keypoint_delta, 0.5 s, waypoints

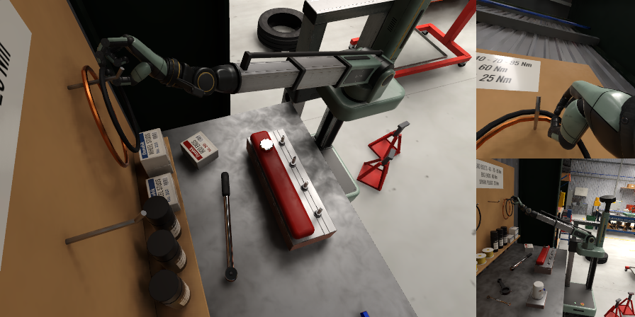R -269 360 438, -80 -3 -60, -22 -91 34, 0, tips 19 35 106, 19 55 108, 7 45 63, -10 43 56. Camera 1011, 1 84 54, 100 -2 0

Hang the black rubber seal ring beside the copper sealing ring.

R501501500503509498499492504t500492500i499510499m500499503r500499503
